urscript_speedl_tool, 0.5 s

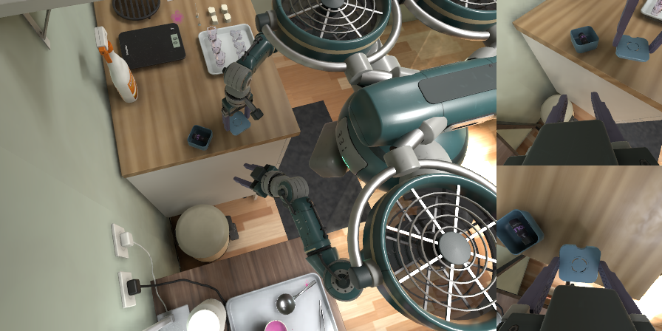R 9 888 477, 1 100 0, 81 0 58, 66. L 28 891 304, -51 75 43, 59 -7 81, 40. Camera 954, 5 94 35, 100 -5 0

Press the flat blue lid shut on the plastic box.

speedl(in_tool([0.072, -0.186, 0.006, 0.00, -0.01, -1.01]), a=5) # right
rq_move(77) # right
speedl(in_tool([0.000, 0.000, 0.000, 0.00, 0.00, 0.00]), a=5) # left
rq_move(127) # left
